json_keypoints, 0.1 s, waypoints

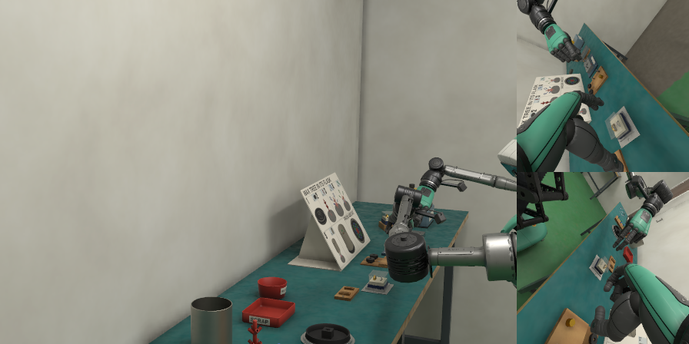R 502 -420 153, 30 8 -95, -11 99 5, 15, tips 17 26 106, 17 68 108, 7 43 74, -10 40 66, -22 39 59. L 488 -146 141, 33 2 -95, -9 100 -1, 96, tips 15 11 124, 24 -104 125, 7 -104 126, -10 -40 66, -21 -39 59. Base. Camera -75 1787 696, 46 -87 -16, -88 -47 1
{"right": {"points": [466.8, -430.2, 267.1, 504.2, -437.8, 152.0, 500.3, -402.8, 153.8], "thumb": [17.3, 25.6, 106.4], "index": [17.1, 68.2, 107.6], "middle": [6.6, 43.4, 74.0], "ring": [-9.7, 40.0, 66.1], "little": [-21.5, 39.4, 59.3]}, "left": {"points": [448.6, -148.8, 254.1, 482.3, -88.3, 140.2, 492.9, -203.8, 141.1], "thumb": [14.7, 10.6, 123.5], "index": [24.0, -104.2, 124.6], "middle": [6.8, -103.9, 125.8], "ring": [-10.0, -40.5, 65.7], "little": [-21.5, -38.8, 59.4]}, "base": [0.0, 0.0, 0.000]}

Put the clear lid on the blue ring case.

{"right": {"points": [465.2, -430.8, 266.2, 504.1, -438.0, 151.6, 500.3, -402.9, 153.5], "thumb": [17.3, 25.4, 106.4], "index": [17.0, 68.3, 107.6], "middle": [6.6, 43.4, 73.5], "ring": [-9.7, 40.4, 65.8], "little": [-21.4, 39.4, 59.4]}, "left": {"points": [446.2, -148.1, 255.9, 480.1, -87.1, 142.3, 490.8, -202.6, 142.8], "thumb": [14.8, 10.1, 123.5], "index": [23.9, -104.2, 124.6], "middle": [6.7, -103.9, 125.8], "ring": [-10.0, -40.5, 64.9], "little": [-20.7, -38.9, 57.8]}, "base": [-0.1, 0.0, 0.000]}
